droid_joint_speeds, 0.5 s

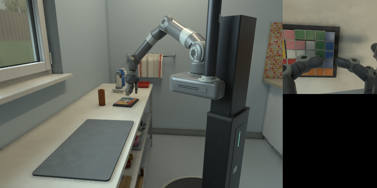R joints 24 60 25 81 -40 42 61, 738 -64 54, 16 6 -98, 49 -87 3, 24, tips 0 -26 158, 30 98 175, 0 22 160, -30 98 174. Torso joints 808. Camera -468 965 479, 69 -67 -26, -70 -72 -1

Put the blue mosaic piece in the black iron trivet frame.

[0.04, -0.63, -0.03, 0.69, -0.05, -0.43, 0.44, 0.85, 0.000, 0.004, -0.001, 0.000, 0.050, -0.032, 0.000, 0.000, 0.000, 0.000, 0.049, -0.032, -0.001]
